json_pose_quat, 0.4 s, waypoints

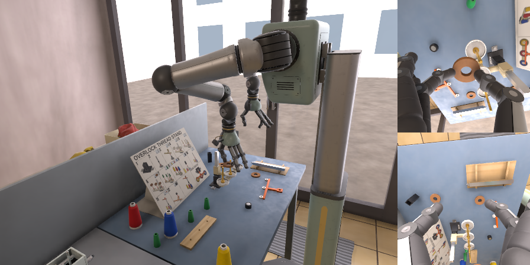R 324 -302 247, 0 0 -100, -100 0 0, 69, tips 0 -44 145, 23 103 129, 0 43 147, -23 100 132. L 286 88 195, 1 -2 -100, 94 -35 2, 29, tips 0 26 144, 23 -79 145, 0 -21 145, -23 -82 144. Base. Camera -169 1039 701, 51 -80 -33, -85 -52 -5
{"right": {"position": [0.324, -0.302, 0.247], "rotation": [0.002, 0.708, -0.707, -0.001], "gripper": 0.069, "thumb": [0.000, -0.044, 0.145], "index": [0.023, 0.103, 0.129], "middle": [0.000, 0.043, 0.147], "ring": [-0.023, 0.100, 0.132]}, "left": {"position": [0.286, 0.088, 0.195], "rotation": [0.010, 0.823, 0.569, 0.001], "gripper": 0.029, "thumb": [0.000, 0.026, 0.144], "index": [0.023, -0.079, 0.145], "middle": [0.000, -0.021, 0.145], "ring": [-0.023, -0.082, 0.144]}, "base": [0.000, 0.000, 0.000]}

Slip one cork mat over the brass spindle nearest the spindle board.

{"right": {"index": [0.023, 0.102, 0.130], "ring": [-0.023, 0.103, 0.129]}, "left": {"position": [0.318, 0.085, 0.185], "rotation": [0.012, 0.790, 0.613, 0.001], "gripper": 0.014, "thumb": [0.000, 0.005, 0.136], "middle": [0.000, 0.009, 0.130], "ring": [-0.023, -0.083, 0.143]}, "base": [-0.001, 0.000, 0.000]}
